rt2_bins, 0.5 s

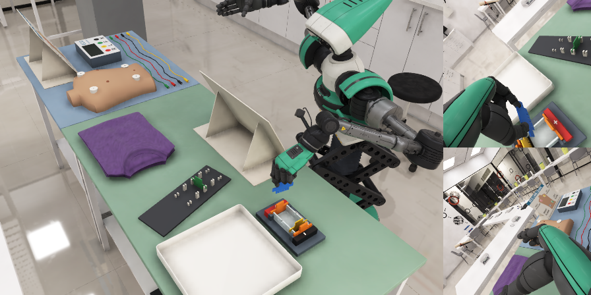R 478 -197 452, 70 67 -24, 69 -72 2, 96, tips 15 -12 123, 21 106 124, 4 106 125, -13 107 122, -28 104 102. L 441 481 177, 2 0 -100, -97 -25 -2, 17, tips 15 -23 124, 15 -66 126, 7 -45 65, -10 -41 58, -22 -41 52. Base. Camera 765 1298 987, -13 -77 -62, -99 16 1

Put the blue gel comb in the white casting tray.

0 128 128 128 128 128 128 0 128 128 128 128 128 128 128 128 128 128 128 128 128 128 128 112 144 86 128 128 159 250 128 128 128 128 128 128 128 128 128 128 128 128 128 128 128 128 128 128
